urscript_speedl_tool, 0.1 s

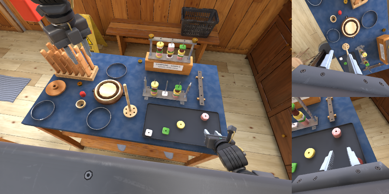R 332 691 216, 10 73 67, 99 0 -15, 41. L -227 335 379, 0 100 0, 71 0 70, 44. Base. Head 7 58. Camera 756, 0 85 53, 100 0 0

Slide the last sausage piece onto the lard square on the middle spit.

speedl(in_tool([-0.073, 0.129, -0.069, 0.01, 0.12, -0.01]), a=5) # right
rq_move(159) # right
speedl(in_tool([0.000, 0.000, 0.000, 0.00, 0.00, 0.00]), a=5) # left
rq_move(152) # left
set_base([0.000, 0.000, 0.00])
set_head([0.00, 0.00])
